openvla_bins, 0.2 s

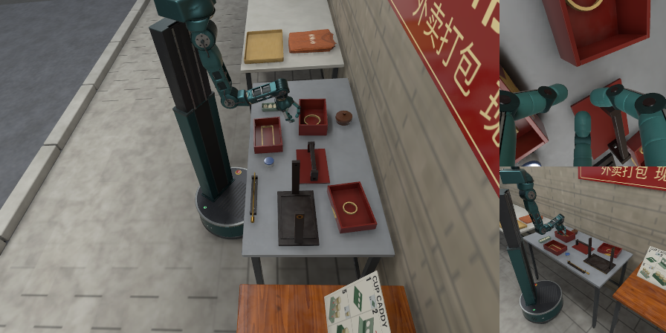R 240 -267 1743, 53 62 58, 53 29 -80, 25, tips 0 -27 150, 16 9 148, -16 9 148. Base. Camera 2121, -10 -65 -75

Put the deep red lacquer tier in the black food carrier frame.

143 109 158 106 95 101 56 128 128 128 129 128 128 127 128 128 128 128 128
